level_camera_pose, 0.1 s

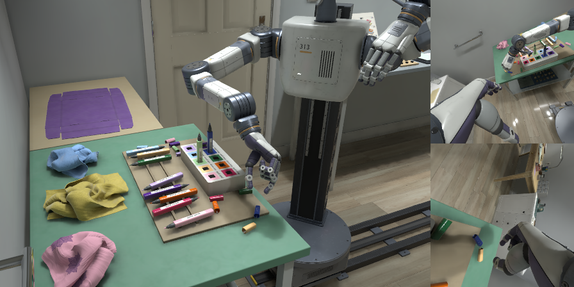R 114 557 856, -26 75 -60, 96 20 -17, 16, tips 15 25 124, 15 69 125, 6 43 74, -10 40 66, -21 39 60. L 434 294 1011, 0 98 21, 79 -12 59, 96, tips 15 12 123, 21 -106 124, 4 -106 125, -13 -107 122, -28 -104 102. Base. Camera 1456, 0 45 89, 100 0 0
R529639464474575440596520483016t500500500i500500500m500500500r500500500l500500500 L609573503500598521579488559096t500500500i500500500m500500500r500500500l500500500 B500500500

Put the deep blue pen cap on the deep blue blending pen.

R528649464474575439597519483016i500500499l500500499 L608573503
